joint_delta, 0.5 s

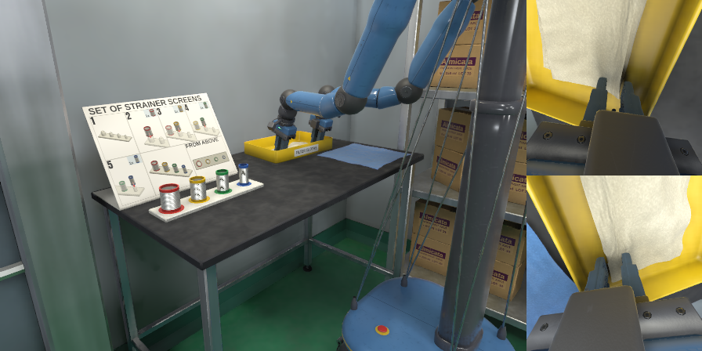R joints -15 18 74 -6 -79 -69, 589 -103 834, 26 -3 -97, 96 -9 26, 22. L joints -12 20 71 -2 -76 -83, 608 111 834, 26 -2 -96, -96 9 -26, 22. Torso joints 743. Base. Camera -396 1172 1223, 68 -65 -32, -70 -72 -2

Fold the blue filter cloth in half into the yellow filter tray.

R503449704516328478536 L476454698501322526536 B500500500
